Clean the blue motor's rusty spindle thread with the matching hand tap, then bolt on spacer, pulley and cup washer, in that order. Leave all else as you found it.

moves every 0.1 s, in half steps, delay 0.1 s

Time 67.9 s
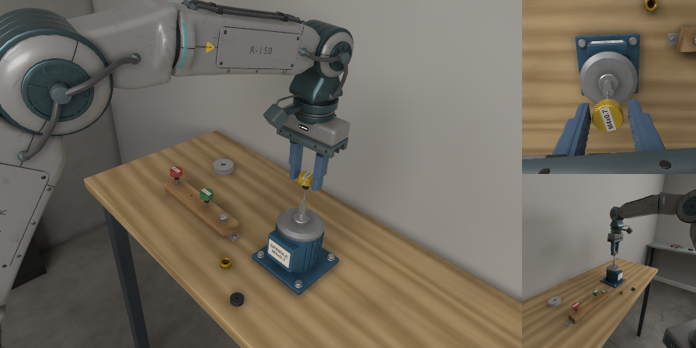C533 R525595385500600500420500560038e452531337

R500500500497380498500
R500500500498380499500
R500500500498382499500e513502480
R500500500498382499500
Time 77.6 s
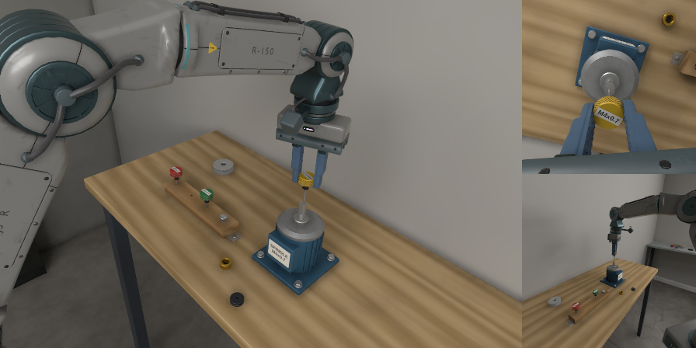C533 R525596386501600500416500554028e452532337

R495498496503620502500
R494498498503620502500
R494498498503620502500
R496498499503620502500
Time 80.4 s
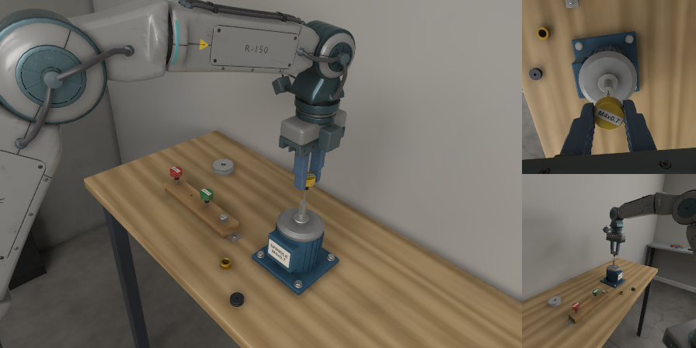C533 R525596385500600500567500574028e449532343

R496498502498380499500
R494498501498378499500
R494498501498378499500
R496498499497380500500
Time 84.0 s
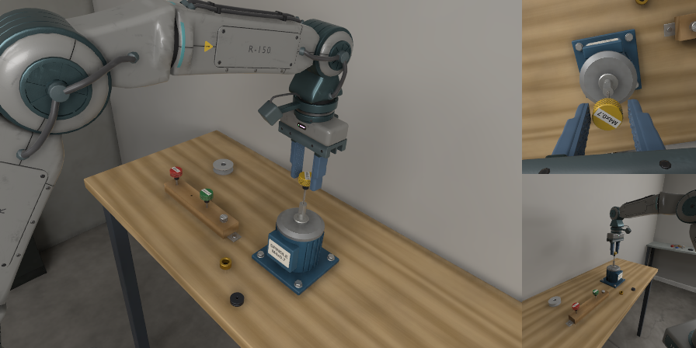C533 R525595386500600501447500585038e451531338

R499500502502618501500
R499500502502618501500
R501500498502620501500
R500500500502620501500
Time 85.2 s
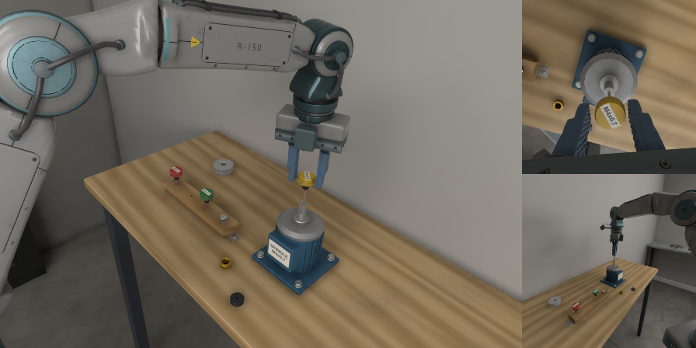C533 R525595386500600500587500451038e446532347

R499500502500570500500
R497500500500526500500
hold
hold
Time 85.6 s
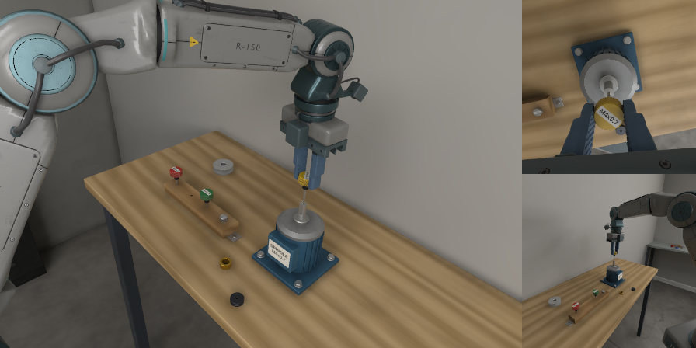C533 R525595385500600500558500418028e445533350

hold
R497500500500448500500
R497500500498400499500
R497500500498380499500
R497500500498378499500e512494477
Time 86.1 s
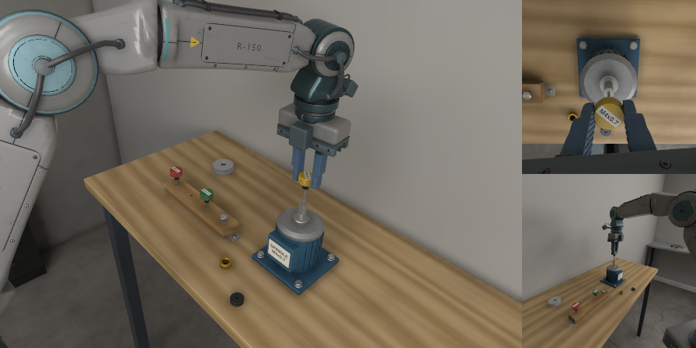C533 R525595386500600501582500443028e445533349

R497500500497378498500
R497500500497378498500
R497500500497378498500
R497500500497378498500
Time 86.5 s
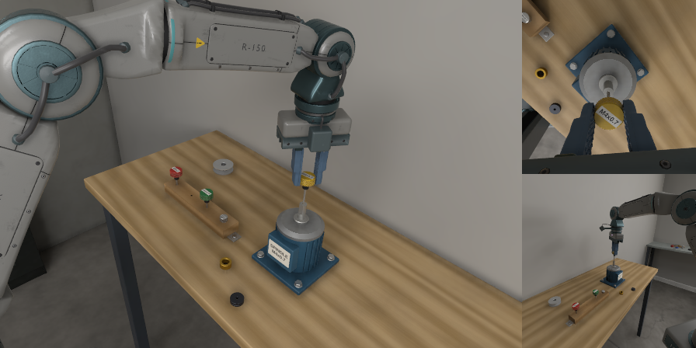C533 R525595385500600500596500527028e447532345

R497500500497378498500
R497500500498376499500
R497500500498376499500
R497500500498378499500
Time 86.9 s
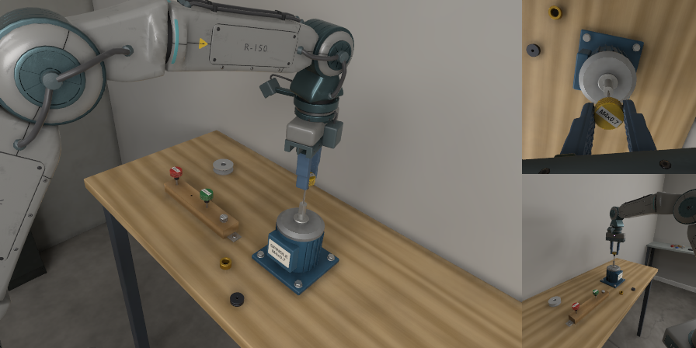C533 R525595385500600500540500592028e449532342

R497500500496378499500
R497500500496378499500e513500480
R497500500497378498500
R497500500498378499500
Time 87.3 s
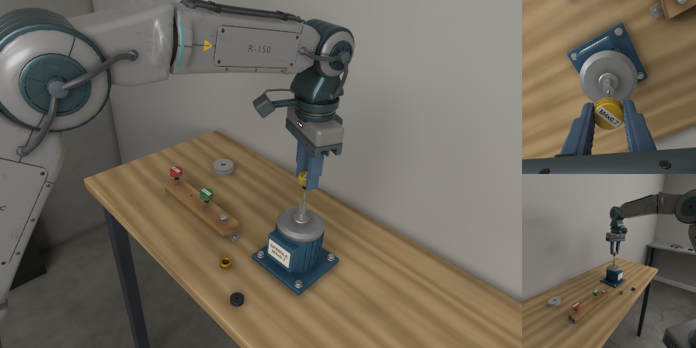C533 R525595385500600500455500589028e451531338

R497500500497378498500
R497500500497376498500
R497500500497376498500
R497500500497378498500
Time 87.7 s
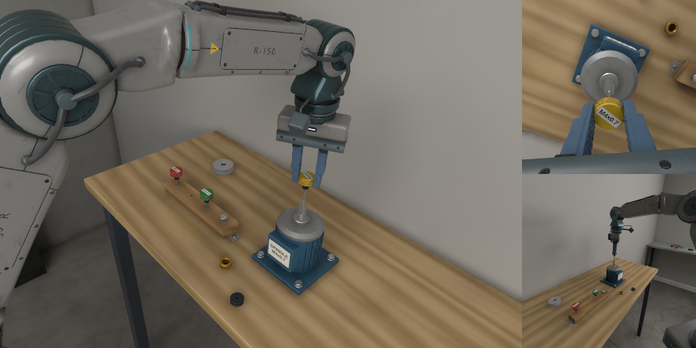C533 R525595385499600501402499522028e453532335

R498500499498378496500
R498500499498378496500
R497500500498378496500
R496500499498378496500e511502478
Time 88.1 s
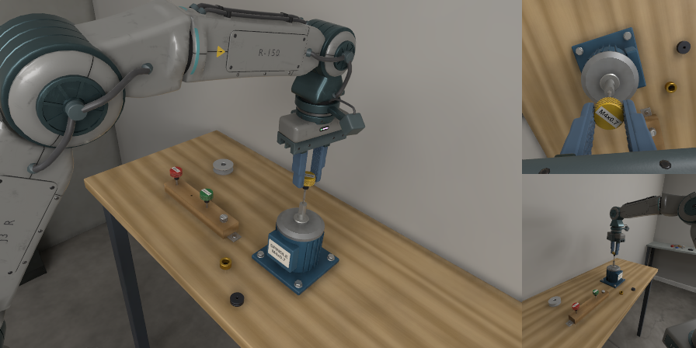C533 R525595385499600500421499438028e455532333

R496500499500378497500
R496500499498376499500
R497500498498376499500
R497500498498386499500
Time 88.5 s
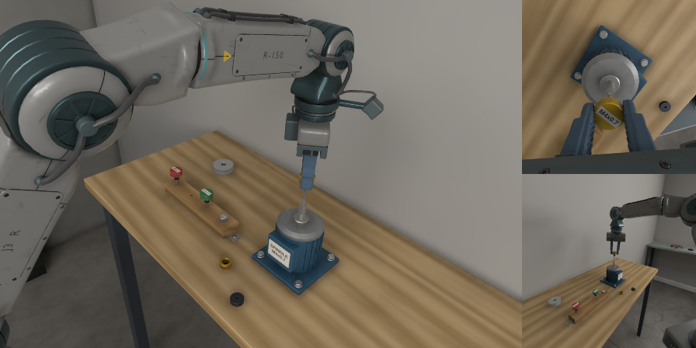C533 R525595385500600500498500400028e458533329

R497500498498428499500
R497500498498478499510
R497500498500542500500
R498500499502592501500
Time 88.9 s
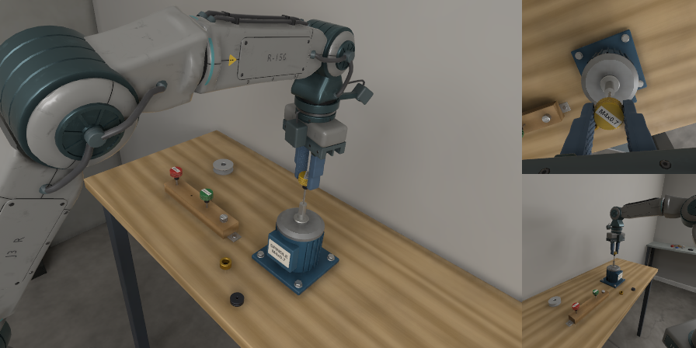C533 R525595385500600500548501412035e460533327

R499498502502614501500
R500498500502618501500
R500498500502618501500
R502500501502618501500
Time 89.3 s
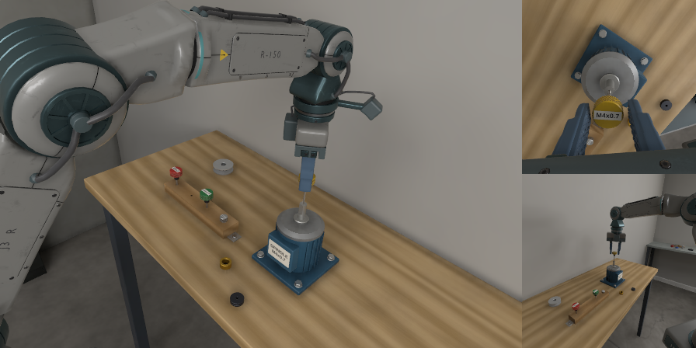C533 R525595385500600501474501403038e456532330

R502500501502620501500
R500500500502620501500e494500511
R500500500502620501500
R500500500503618502500
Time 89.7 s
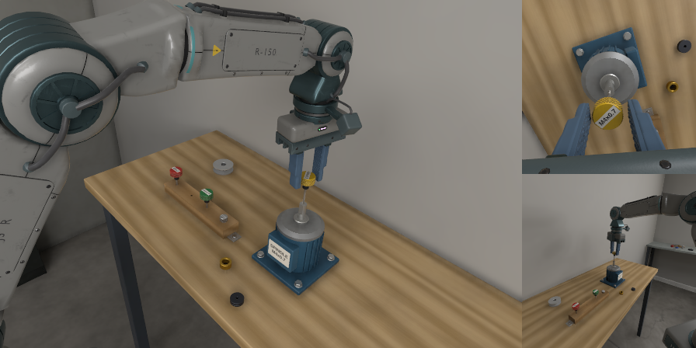C533 R525595385500600500409500459038e454532333

R499498502503618502500
R498500499502620501500
R500500500502620501500
R500500500503618502500
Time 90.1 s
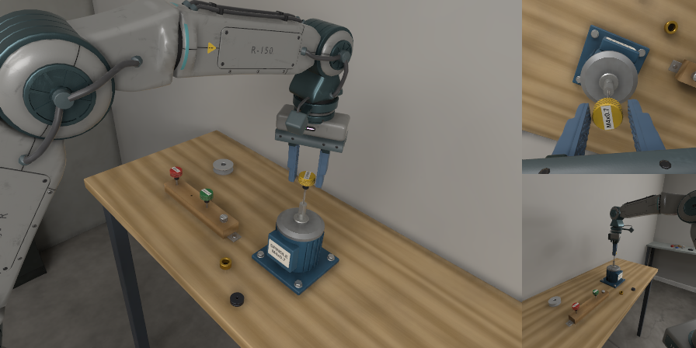C533 R525595385500600500410500544038e452531336

R500500500503618502500
R500500500502620501500
R500500500502620501500e494500511
R500500500502618501500
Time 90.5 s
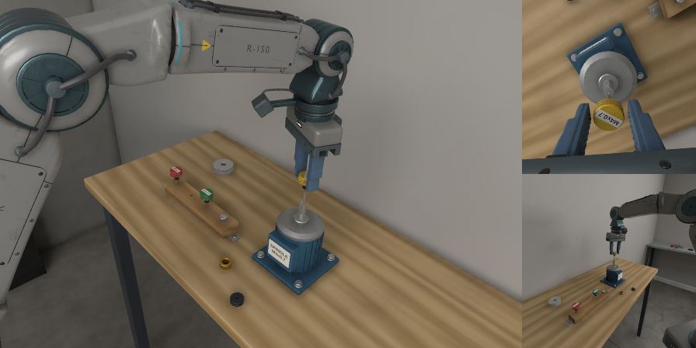C533 R525595385500600500477500597038e450531340

R500500500502618501500
R499500502502620501500
R500500500502620501500
R500500500504620501500
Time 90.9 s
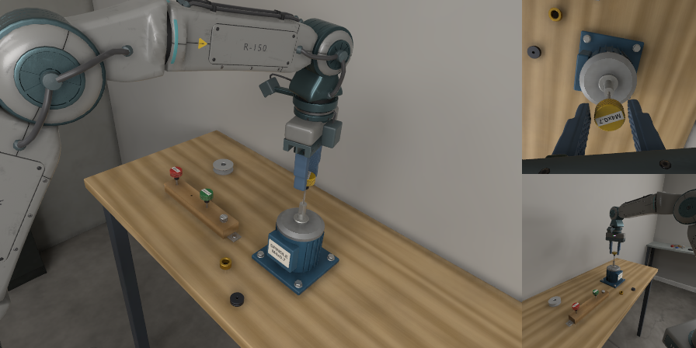C533 R525595386500600500561500579038e448532343

R500500500503618500500
R500500500502618501500
R500500500502620501500e494502511
R500500500502620501500
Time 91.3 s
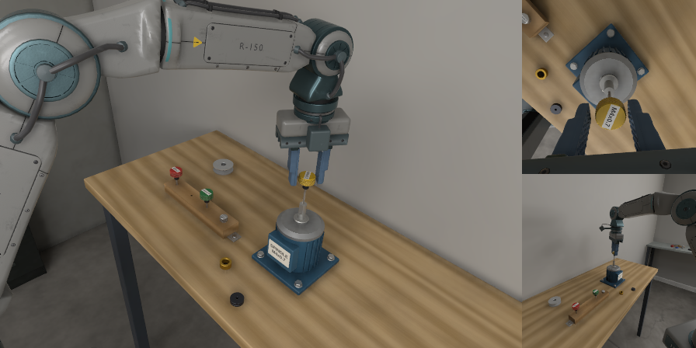C533 R525595386500600500600500503038e447532346

R500500500503618500500
R499500502503610500462
R499500502502570501500
R501500498500526500500
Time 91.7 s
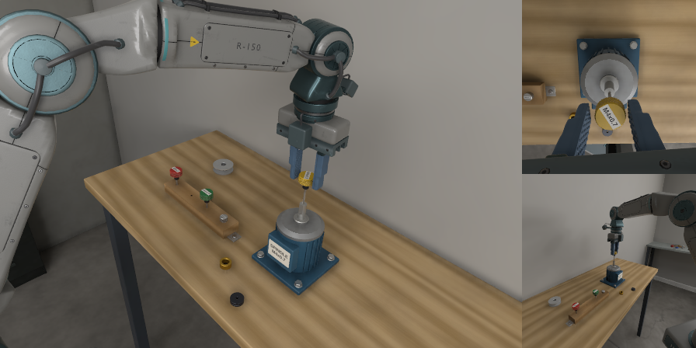C533 R525595386500600501568500426038e445533349

R499500502500504500500
hold
hold
R499500502500450500500
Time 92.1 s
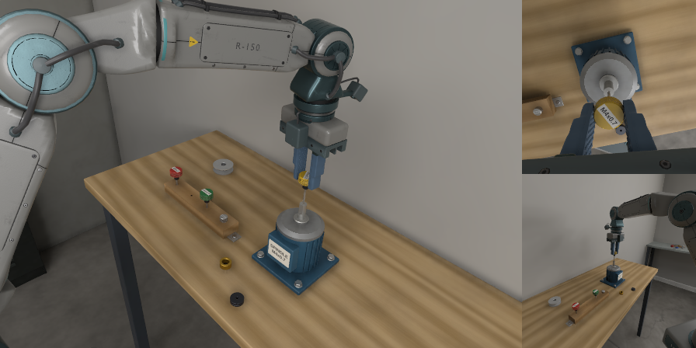C533 R525595385500600500558500419028e445533350

R499500502498402499500
R499500502498382499500
R499500502497380498500
R499500502497378498500
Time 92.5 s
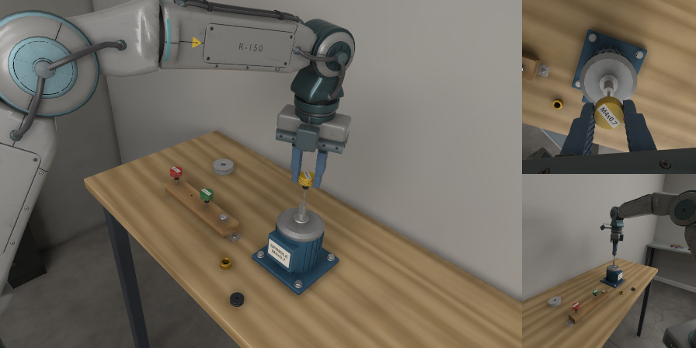C533 R525595385500600501596501473028e446532347

R499500502497378498500
R499500502497380498500e510496480
R497500500497380498500
R496500502498378499500
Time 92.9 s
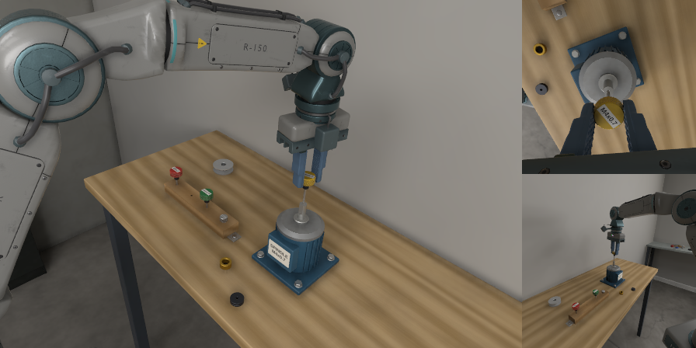C533 R525595385500600500582500557028e448532344

R496500502498378499500
R496500502498380499500
R494500501498380499500
R496500499498378499500
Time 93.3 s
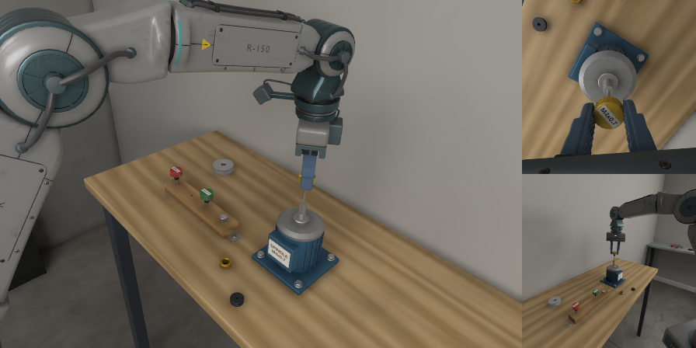C533 R525595385500600500508500600028e450532341

R496500499496378499500
R496500499496380499500
R496500499496380499500
R496498499497378498500e512502481
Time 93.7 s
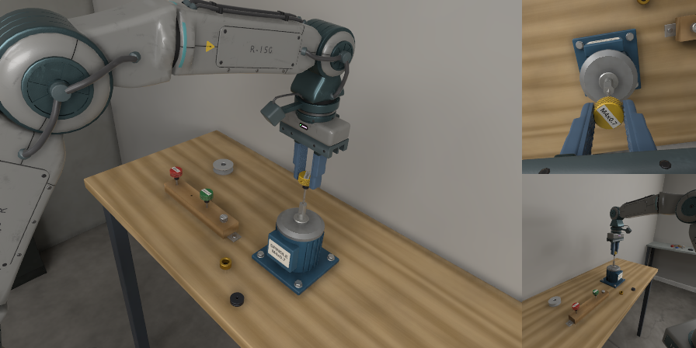C533 R525595386500600501428499569028e451531338

R496498499497378498500
R497498498497380498500
R497498498497380498500
R497498498498378496500
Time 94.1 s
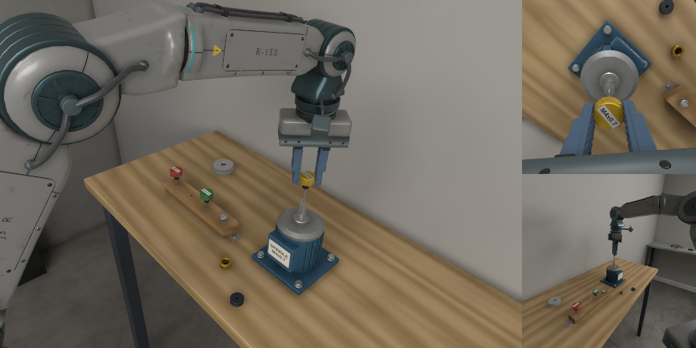C533 R525595386499600501401499488028e454532335

R497498498498378496500
R497498498498380496500
R498498499498380496500
R498498499498380496500e511500478
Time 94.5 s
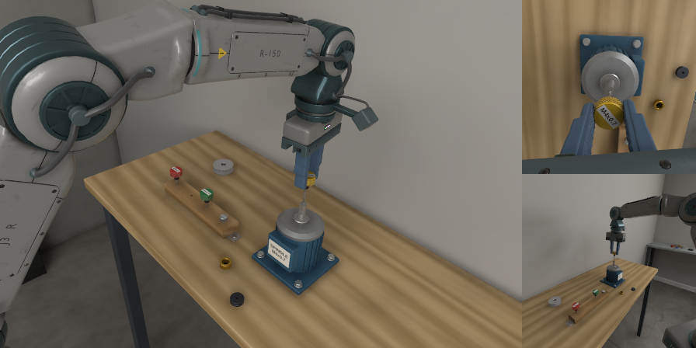C533 R525595386499600500446500416028e456532332

R498498499500380497500
R498498499498380499500
R498498499498388499500
R498498499500430497500
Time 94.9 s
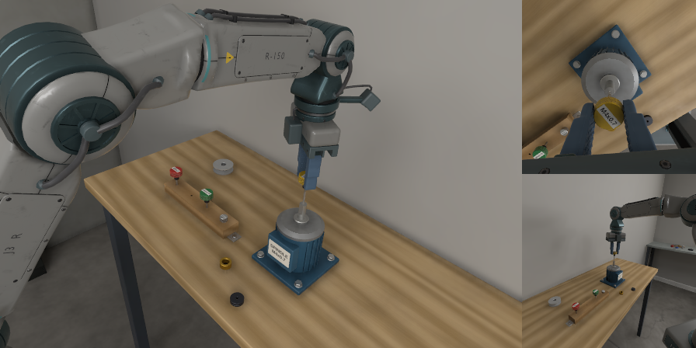C533 R525595385500600500531500405028e459533328

R498498499498482499510
R498498499500544500500
R498498499502592501500
R500500500502616501500
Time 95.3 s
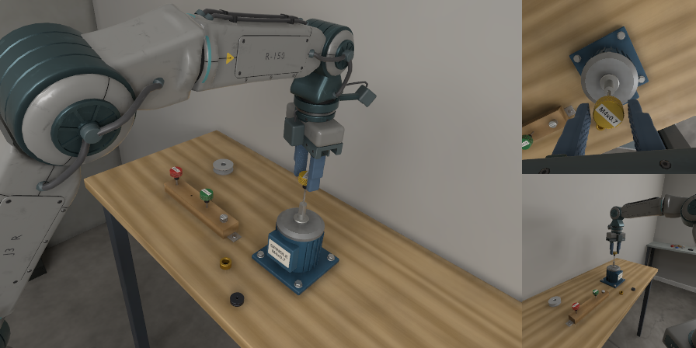C533 R525595385500600500528500404038e459533327

R500500500502620501500
R500500500502620501500
R500500500502620501500
R502500501502618501500e494500511
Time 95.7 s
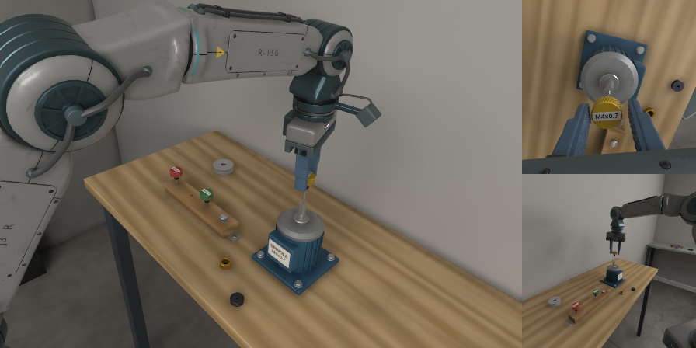C533 R525595385500600500444500417038e456532331

R502500501502618501500
R501500498502620501500
R499500502503620502500
R499500502503618502500
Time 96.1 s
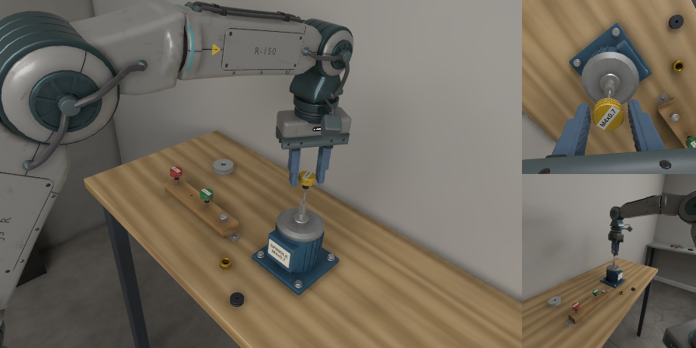C533 R525595385500600500400500491038e454532334

R500500500502618501500
R500500500502620501500
R500500500502620501500
R500500500502618501500
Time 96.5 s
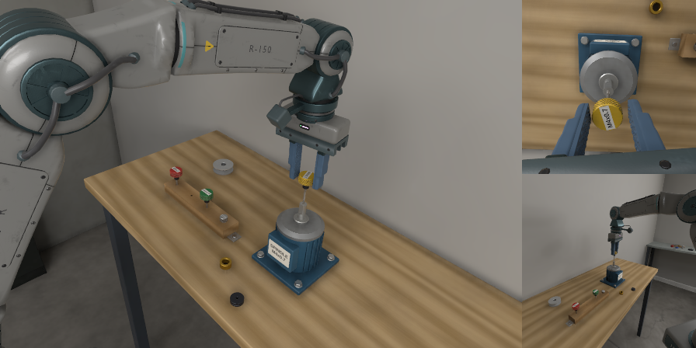C533 R525595385500600500430500571038e451531337

R500500500503618502500
R498500499503620502500e495500506
R500500500502620501500
R500500500502620501500
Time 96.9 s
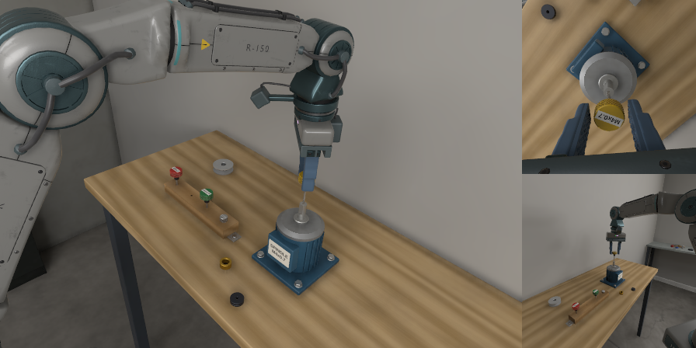C533 R525595385500600500510500599038e450531340

R499500502502618501500
R500500500502618501500
R500500500503620500500
R500500500503620500500
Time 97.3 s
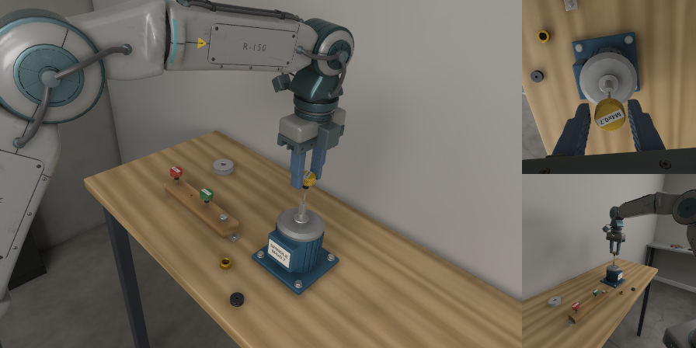C533 R525595386500600500583500555038e448532343

R500498500502618501500
R500500500502618501500
R500500500502620501500e493502510
R498500499503620500500
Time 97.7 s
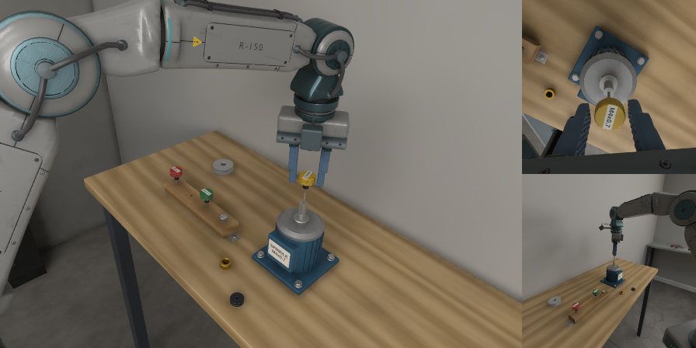C533 R525595386500600500596500471038e446532347

R501500498503612500462
R499500502502570501500
R499500502500526500500
hold
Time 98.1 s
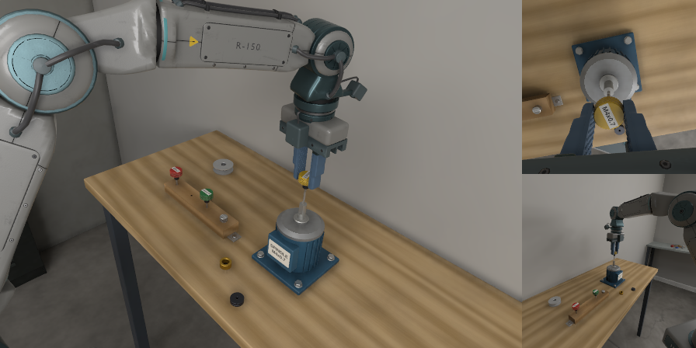C533 R525595385500600500559500419028e445533349

hold
hold
R499500502500450500500
R499500502497400500500
R499500502497380500500
